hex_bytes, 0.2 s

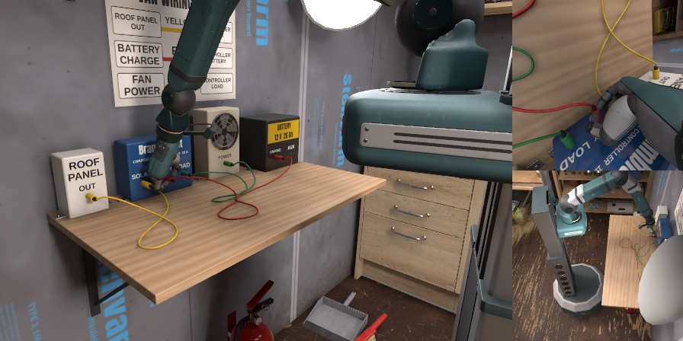R -225 280 894, -3 70 71, -52 60 -61, 3, tips 19 34 107, 19 58 108, 7 45 63. Base. Camera 322, 0 27 96, 100 -1 0

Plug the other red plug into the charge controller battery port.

800800800800800800FFF800800800800800800800800800800800800
